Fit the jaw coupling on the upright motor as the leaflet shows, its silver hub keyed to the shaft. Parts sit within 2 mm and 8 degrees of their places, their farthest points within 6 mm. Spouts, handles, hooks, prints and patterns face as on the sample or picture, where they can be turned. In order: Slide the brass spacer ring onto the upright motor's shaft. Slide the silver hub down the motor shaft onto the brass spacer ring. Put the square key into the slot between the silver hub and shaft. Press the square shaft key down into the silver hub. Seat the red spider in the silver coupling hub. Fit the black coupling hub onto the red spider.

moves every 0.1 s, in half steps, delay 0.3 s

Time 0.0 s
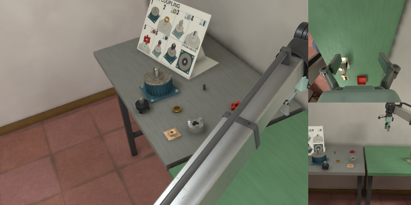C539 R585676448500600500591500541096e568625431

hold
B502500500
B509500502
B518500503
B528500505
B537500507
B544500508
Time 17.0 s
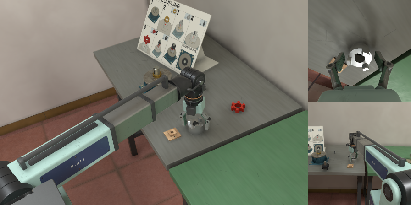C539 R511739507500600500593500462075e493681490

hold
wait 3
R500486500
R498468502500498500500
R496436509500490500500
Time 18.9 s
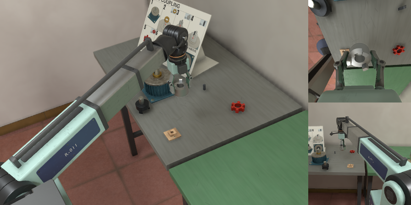C539 R498706533500600500588500548058e482652514

R452484595500426500500
R452490595500426502500
R452494597502428502500
R451500601502434500500
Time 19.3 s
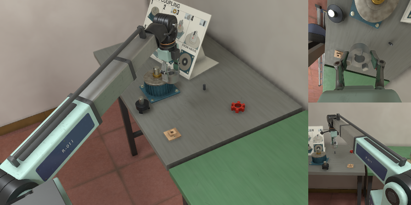C539 R488702552500600499553500585058e476649530

R449504602502442500500
R451512593500462500500
R460516579500480500500
R473514553
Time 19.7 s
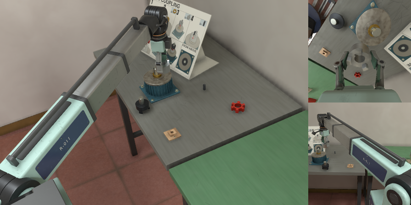C539 R479702570500600500516500599058e469648546

R484510530
R494506512
hold
hold
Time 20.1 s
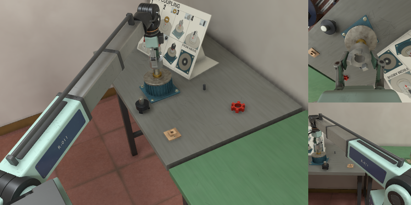C539 R475704579500600500511500599058e464651557

R500498500
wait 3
R500506498
R500512498
R500514498
R500512500
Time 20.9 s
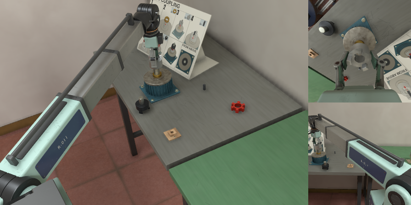C539 R475705579500600500511500599058e464651557

R500510500
R500512500
R500514500
R500520500
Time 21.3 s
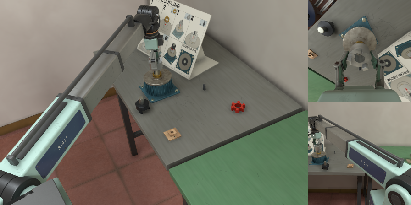C539 R475707579500600500511500599058e464653557

R500520500
hold
hold
R500512500
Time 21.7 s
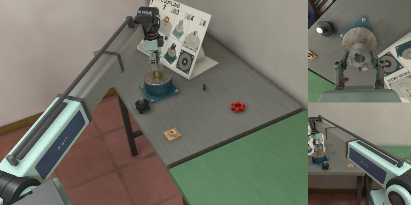C539 R475708579501600500511500599058e464654557

R500508500
R500504500
R500502500498500500510
R500500500498500500509
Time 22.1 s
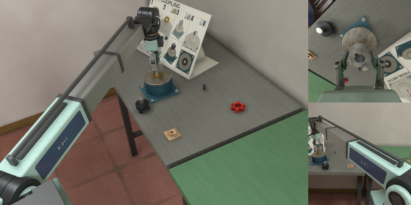C539 R475708579500600501511499599058e464654557

hold
hold
R500498500
R500492500
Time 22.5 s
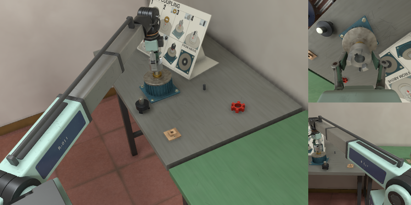C539 R475708579500600500511500599068e464654557

R500480500
R500462500
R500450500
R500454500
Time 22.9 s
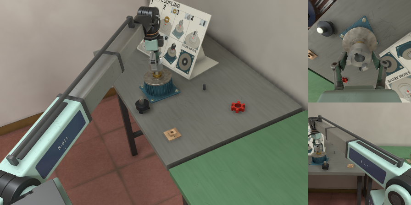C539 R475707579500600500511500599067e464653557

R500464500500498500500
R500480500
hold
hold
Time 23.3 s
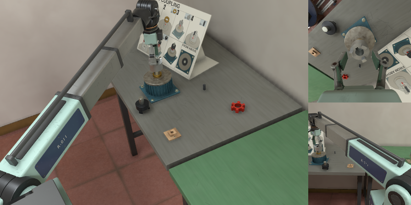C539 R475698579500600500511500599067e464646557

R500502500500500500460
R500500500500500500460
R500500500500500500460
R500500500500500500460
R500500500500500500470
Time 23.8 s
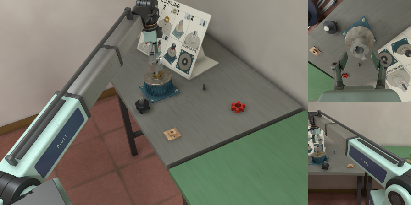C539 R475698579500600500511500599066e464645557

hold
hold
hold
R500502500
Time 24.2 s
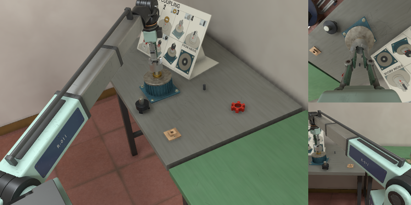C539 R475698579500600500511500599006e464645557

R500512500
R500522500500502500500
R500526500
R500524500
R500522500
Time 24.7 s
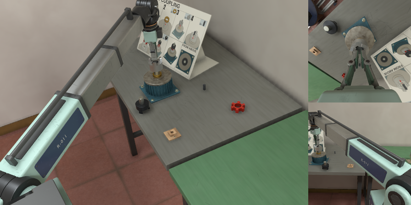C539 R475699579500600500511500599006e464647557

R500522500
R500528500
R500538500
R500548500
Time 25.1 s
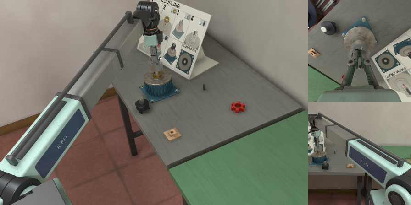C539 R475703579500600500511500599006e464649557

R500556500
R500562502
R500564502498500502500
R500562502
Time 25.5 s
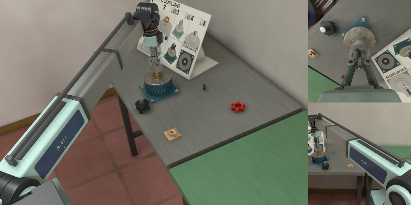C539 R475704579501600501511499599006e464652557

R500560500
hold
R500544500
hold
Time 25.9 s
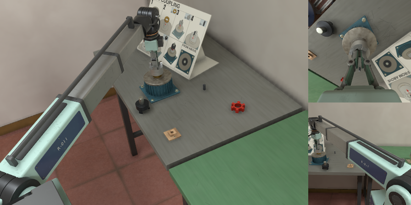C539 R475709579501600501511499599006e464656557

hold
R500530502
R500514502
R500488502
R502460500
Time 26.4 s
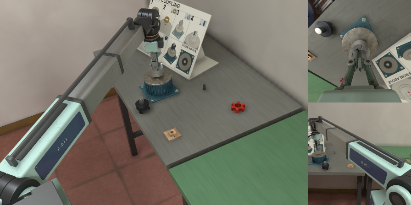C539 R475710579500600501511499599007e464656557

R512448497
R529454493500502500500
R560482493500512500500
R588500488500524500519
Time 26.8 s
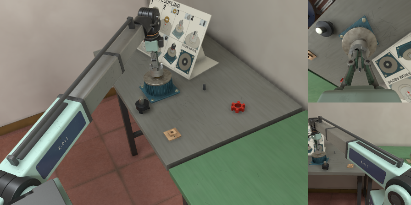C539 R475706579500600500511500599006e464651557

R605512484500536500500
R611524483500544500500
R611534485500546500500
R609542484500546500500
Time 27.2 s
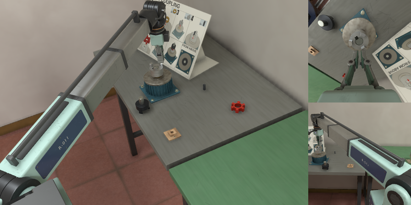C539 R486702577500600500520500598012e476649555

R603550485500546500500
R599558486500546498500
R591570486500546498500
R581580488500542500500
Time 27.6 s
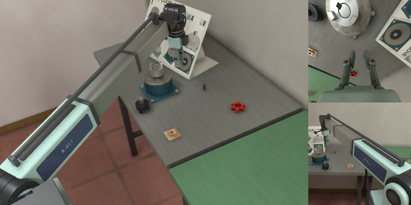C539 R505708575500600500546500589025e494655554

R563578490500530500500
R544570494500516500500
R526548496
R512530497
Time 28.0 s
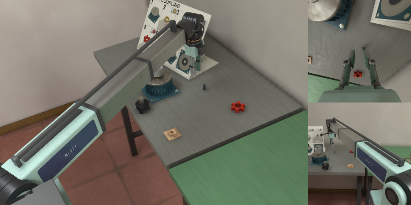C539 R521721572500600500569500573025e508667552

R504514499
hold
hold
hold
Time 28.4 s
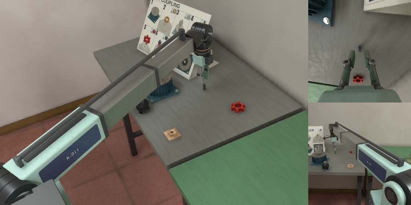C539 R526729572500600500572500570025e511673552

R500506500
R500514500
R500522500
R500526500
R500522500
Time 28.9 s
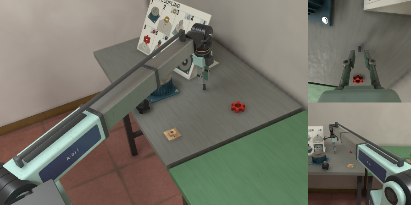C539 R526730572500600500572500570025e511674552

R500516500
hold
hold
R500500500500500500474
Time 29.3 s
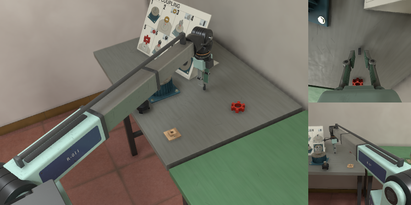C539 R526734572500600500572500570025e511677552

hold
hold
hold
hold
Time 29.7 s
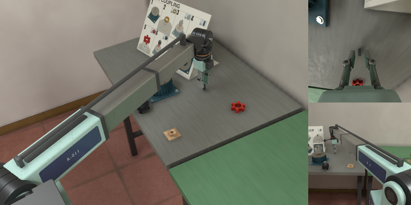C539 R526735572500600500572500570021e511678552

hold
R500488500
R498472498
R494442499500502500500
R484416502500506500500
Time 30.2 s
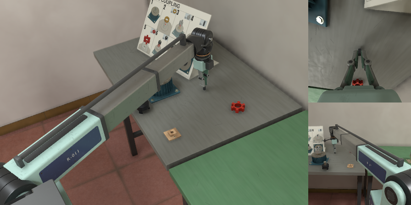C539 R526735572500600500572500570007e511677552

R468398505500512500500
R450392507500518500500
R432400507500522500500
R416410509500522500500
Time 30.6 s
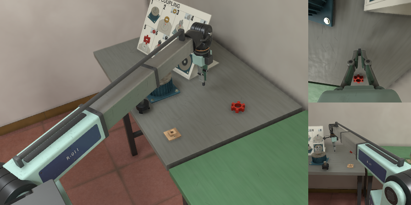C539 R524724572500600500573500568007e508666552

R400426512500522500500
R390440514500522500500
R385456516500522500500
R380468515500522500500
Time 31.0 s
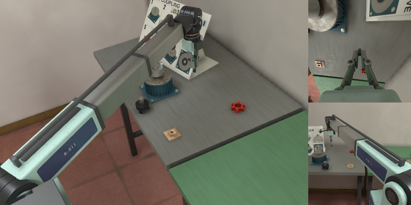C539 R512706573500600500581500558007e495651553

R378482515500520502500
R380492515500518502500
R398506513
R418514510
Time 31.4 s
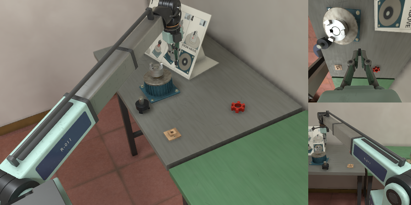C539 R491698576501600500588499547007e476645554

R448516508
R472512504
R488506503
hold
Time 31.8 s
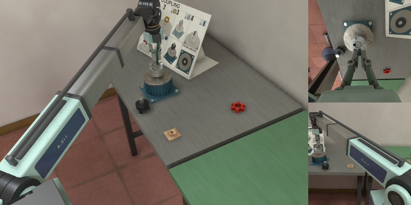C539 R474699578500600500591500541007e462647556

hold
hold
R502506498500502500500
R502512498500504500500
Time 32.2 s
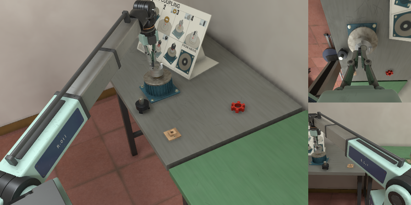C539 R472701578500600500591500541007e461647556

R502516498
R500514500
R500514500
R500518500
R500526500
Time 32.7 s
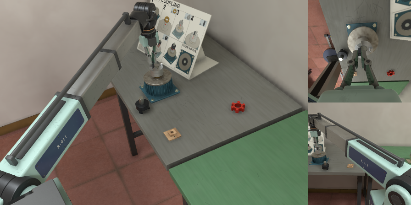C539 R472703578500600500592500540007e461649555

R500532500
R500532500
R500530500
hold
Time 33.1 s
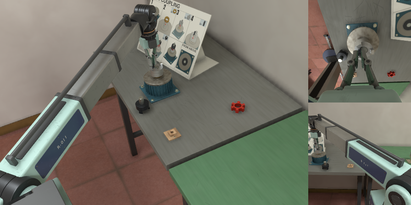C539 R472706578500600501592500540007e461652555

hold
hold
hold
R500504500
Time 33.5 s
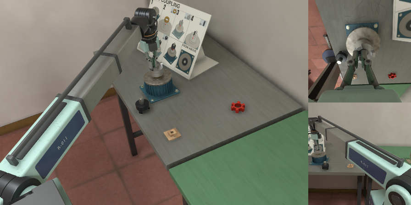C539 R472708578500600501592500540007e461654555

R500502500498500500510
R500500500498500500507
R500500500
hold
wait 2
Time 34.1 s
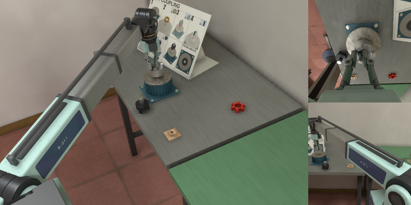C539 R472708578500600500592500539015e461654556

R500496500
R500492500
R500490500
R500490500500500500485
R504494501
R509496502
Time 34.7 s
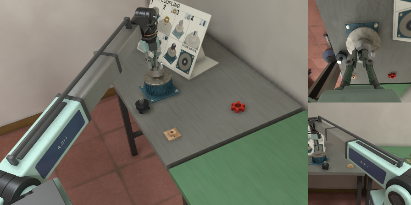C539 R472707578500600500592500540015e461653556

R508500500
hold
R500506500
R500512500
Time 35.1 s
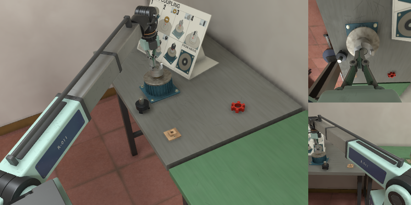C539 R473706578500600500592500540000e462652556

R500520500
R500524500
R500534500
R500538500
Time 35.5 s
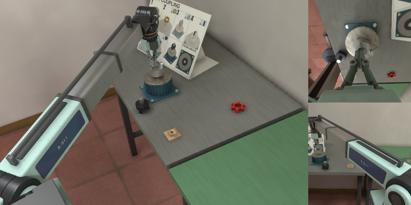C539 R473707578500600500592500540000e462654556

R500538500
R500542500
R500544500
hold
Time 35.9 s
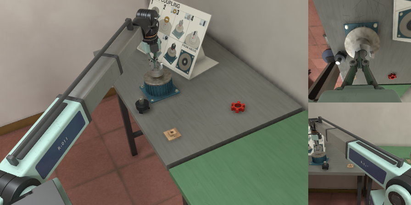C539 R473710578500600500592500540000e462656556

hold
R500530500
R500514500
R500486500
R502460500
